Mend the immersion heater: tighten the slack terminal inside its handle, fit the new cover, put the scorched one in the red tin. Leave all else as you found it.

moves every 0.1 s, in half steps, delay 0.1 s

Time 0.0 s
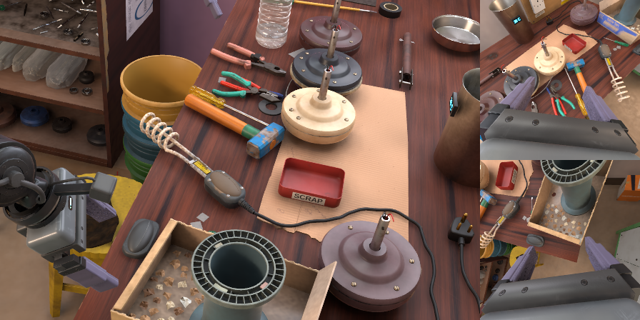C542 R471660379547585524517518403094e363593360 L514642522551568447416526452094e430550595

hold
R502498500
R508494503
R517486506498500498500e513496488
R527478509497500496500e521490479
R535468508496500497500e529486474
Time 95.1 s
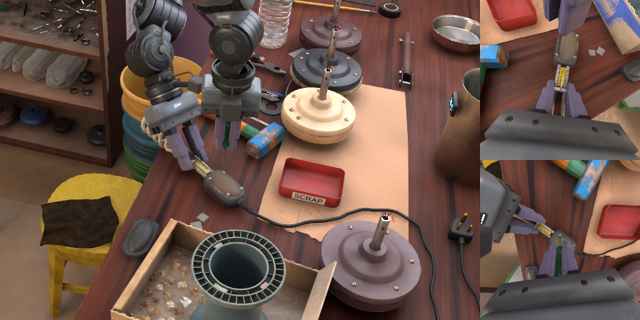C542 R510673451500600500598500522013e465568402 L497694459544577453427500432025e474607564

R500506500500438500500
R500506500500476500500 L500500500500502500500
hold
hold
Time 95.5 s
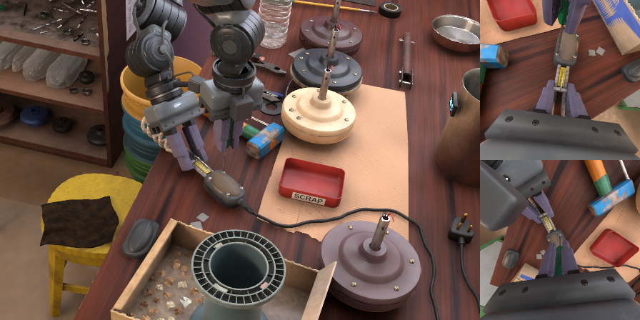C542 R510673451500600500588501548013e465568403 L497694459544577453427500432025e474607564

R498500500
R498494500500508498500
R500492500500546500500
R502496500500584500500
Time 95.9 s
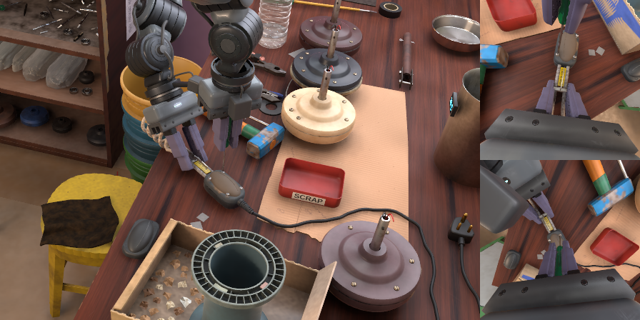C542 R510672451500600500594500534013e465568402 L497694459544577453426500432025e474607564

R500500500500602500500
R500500500500606500500
R500500498500606500500
R500500500500604500500
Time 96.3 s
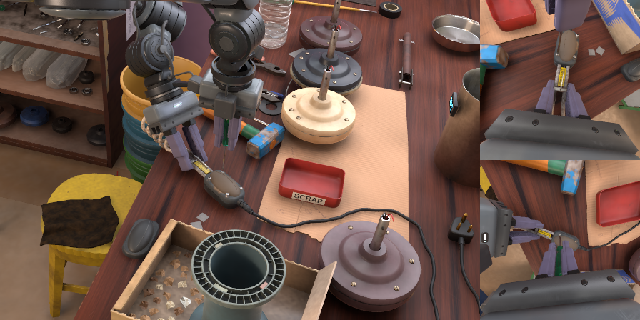C542 R510672451500600500590500456013e466575399 L497694459544577453426500432025e474607564

R500500500500604500500e501512496
R500500500500606500500e500502498
R500500502500606500500e502494502
R500500500500606500500
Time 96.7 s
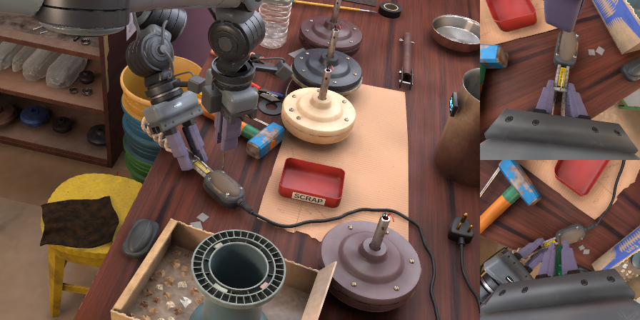C542 R510672451500600500539500408013e466577398 L497694459544577453426500432025e474607564

R500500500500606500500e500502498
R500500500500606500500e500492502
R500498502500606500500e502500502
R500500502500606500500e500504500
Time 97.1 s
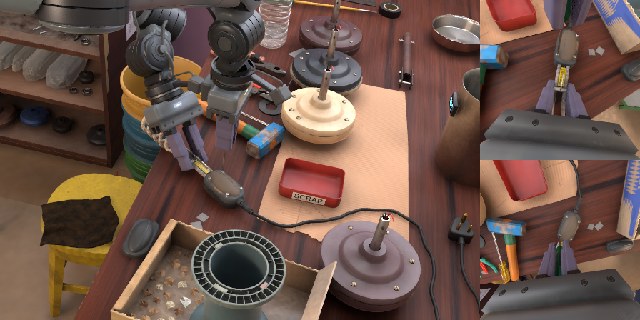C542 R510672451500600500451500413013e466577398 L497694459544577453426500432025e474606564

R502502500500606500500e502496502
R500500500500606500500e502500500
R500498500500606500500e502502500
R500500500500606502500e498500502
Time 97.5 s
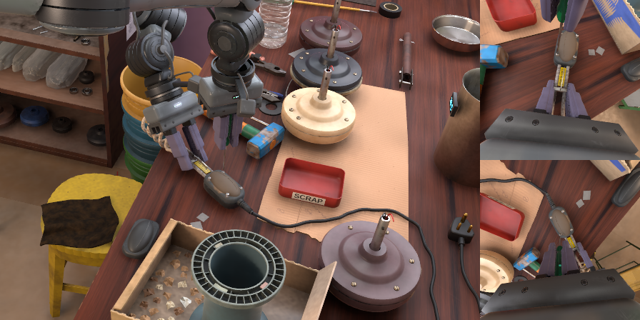C542 R510672451500600500403500477013e466577398 L497694459544577453426500432025e474607564

R502500500500606500500e500500502
R500500500500606500500e500498500
R500500498500606500500e500496500
R502500500500606500500e498504500
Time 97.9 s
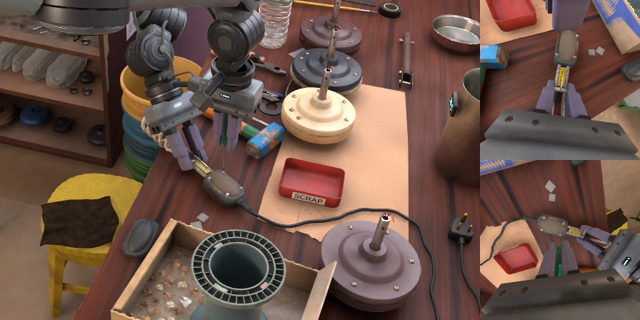C542 R510672451500600500411500546013e466576398 L497694459544577453426500432025e474607564

R500500500500606500500e502506500
R500500498500598500500e500504498
R502506498500560500500
R502512500500514500500
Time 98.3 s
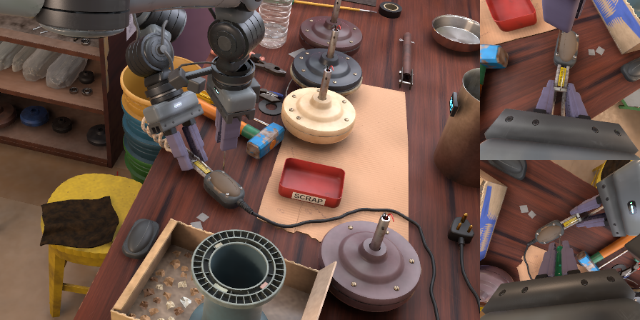C542 R510673451500600500468500595013e466578398 L497694459544577453426500432025e474607564

R500508502500458500500
R500506502500414500500
R498506500500396500500
R498506500500392500500
